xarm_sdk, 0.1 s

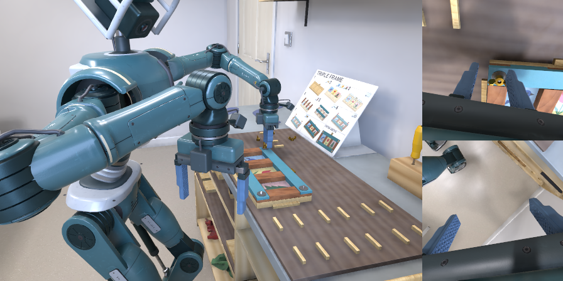R 300 -330 194, 0 0 -100, 94 -34 0, 110. L 438 288 66, 0 1 -100, 17 -99 -1, 44. Base. Camera 368 -844 515, -12 92 -36, 99 12 -2
right.set_servo_cartesian([299.8, -330.5, 194.2, -179.8, -0.2, 69.9])
right.set_gripper_position(850)
left.set_servo_cartesian([437.6, 288.0, 66.0, -179.7, -0.3, 9.9])
left.set_gripper_position(338)
base.move(0.0, 0.0, 0.0)

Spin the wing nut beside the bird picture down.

right.set_servo_cartesian([299.5, -330.6, 194.1, -179.9, -0.2, 69.9])
left.set_servo_cartesian([412.8, 282.3, 66.0, -179.9, -0.3, 9.9])
left.set_gripper_position(341)
base.move(-0.1, -0.1, 0.0)
